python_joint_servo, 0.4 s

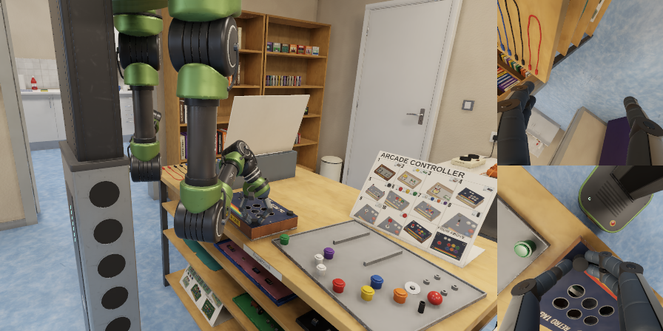R joints -44 -10 118 -41 -102 -104, 354 -54 876, -1 0 -100, -73 68 1, 18, tips 0 -20 144, 12 15 145, -12 16 145. L joints 69 -9 126 -30 -114 -46, 166 595 941, 16 53 -83, -85 -36 -39, 126, tips 0 75 145, 12 -74 147, -12 -74 147. Torso joints 665. Base. Camera -235 -837 1366, 55 78 -29, 82 -57 4
right.servo_j([-0.765, -0.179, 2.059, -0.708, -1.773, -1.814])
right.gripper.move(0.018)
right.move_thumb(0.000, -0.020, 0.144)
right.move_index(0.012, 0.015, 0.145)
right.move_middle(-0.012, 0.016, 0.145)
left.servo_j([1.202, -0.154, 2.204, -0.522, -1.981, -0.801])
left.gripper.move(0.126)
left.move_thumb(0.000, 0.075, 0.145)
left.move_index(0.012, -0.074, 0.147)
left.move_middle(-0.012, -0.074, 0.147)
torso.move(0.665)
base.move(0.000, 0.000, 0.000)

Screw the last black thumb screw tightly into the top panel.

right.servo_j([-0.622, -0.332, 2.186, -0.227, -1.191, -2.799])
right.gripper.move(0.023)
right.move_thumb(0.000, -0.024, 0.146)
right.move_index(0.012, 0.018, 0.146)
right.move_middle(-0.012, 0.018, 0.146)
